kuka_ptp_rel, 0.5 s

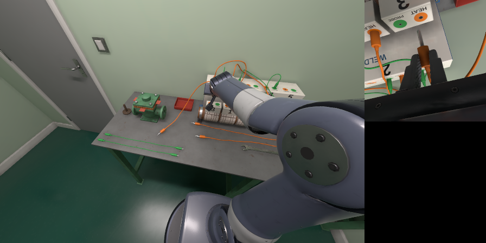R joints -18 13 92 -25 30 34, 579 117 1077, 74 1 -67, -1 100 1, 15. Torso joints 429. Base. Head 12 48. Camera 18 170 1453, 65 14 -74, 21 -98 0

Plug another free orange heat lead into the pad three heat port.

PTP_REL {A1 -0.29, A2 3.91, A3 0.28, A4 -7.82, A5 -3.82, A6 8.59}
GRIP(0.4)
